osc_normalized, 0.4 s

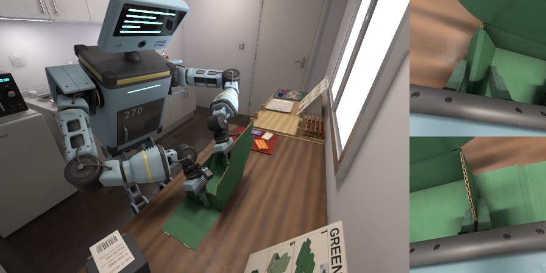R 579 -82 21, 45 5 -89, 14 -99 1, 3. L 547 130 50, 44 -5 -90, 15 -98 13, 40. Base. Camera 879 -470 586, -55 68 -49, 78 63 0

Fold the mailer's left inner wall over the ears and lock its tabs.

[0.000, 0.000, 0.000, 0.000, 0.000, 0.000, 1.00, -0.010, 0.067, -0.034, 0.213, 0.027, -0.006, 0.73, 0.000, 0.000, 0.000]
